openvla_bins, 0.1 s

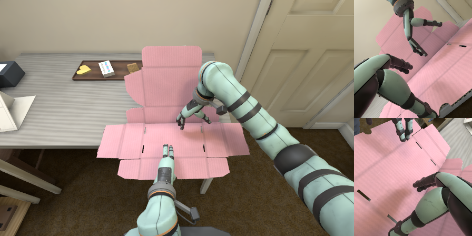R 64 22 583, 31 58 75, -95 20 24, 81, tips 13 -10 103, 18 89 104, 3 90 105. L -24 143 509, 0 13 99, 1 99 -13, 81, tips 13 10 103, 18 -90 104, 3 -90 105. Base. Head 0 43. Camera 1334, 0 -61 -79

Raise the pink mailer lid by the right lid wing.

128 128 128 128 128 128 255 128 128 128 128 128 128 128 128 128 132 127 133 128 128 128 255 128 128 128 128 128 128 128 128 128 128 128 128 128 128
